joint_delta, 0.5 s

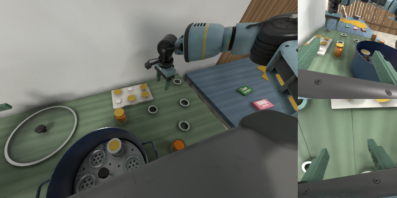R joints 130 38 -115 86 -78 73 -54, 571 -247 86, 0 1 -100, 99 15 0, 71. L joints 87 77 -71 89 -5 78 -102, 462 330 224, 1 -100 -1, -100 -1 -1, 95. Torso joints 399. Base. Camera 187 -26 497, 58 -21 -78, -34 -94 0

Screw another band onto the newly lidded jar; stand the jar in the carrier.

R438541506307514500235500 L498499499498500501498500 T502 B500500500
